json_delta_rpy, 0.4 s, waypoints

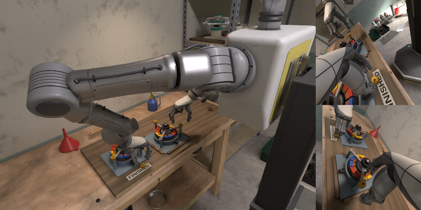R 411 -20 133, 1 -1 -100, 70 71 0, 68, tips 12 10 134, 25 95 136, 7 93 136, -11 43 71. L 382 287 68, 0 -1 -100, 0 100 -1, 39, tips 14 -23 134, 25 -78 135, 7 -78 136, -11 -43 71. Base. Camera -173 654 709, 67 -58 -47, -67 -74 -4

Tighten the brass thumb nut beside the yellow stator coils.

{"right": {"position": {"x": 0.4, "y": 0.2, "z": 1.3}, "rotation": {"roll": 0.4, "pitch": 0.3, "yaw": 51.5}, "grip": 0.37, "thumb": {"thumb_x": 2.0, "thumb_y": 15.1, "thumb_z": 0.4}, "index": {"index_x": 0.0, "index_y": -16.4, "index_z": -0.4}, "middle": {"middle_x": 0.0, "middle_y": -14.3, "middle_z": -0.1}, "ring": {"ring_x": -0.2, "ring_y": -0.2, "ring_z": 0.0}}, "left": {"position": {"x": 0.1, "y": 0.6, "z": -0.2}, "thumb": {"thumb_x": 0.0, "thumb_y": 0.6, "thumb_z": 0.2}, "index": {"index_x": 0.0, "index_y": 0.2, "index_z": 0.0}, "middle": {"middle_x": 0.0, "middle_y": 0.1, "middle_z": 0.0}, "ring": {"ring_x": 0.0, "ring_y": 0.0, "ring_z": 0.1}}}
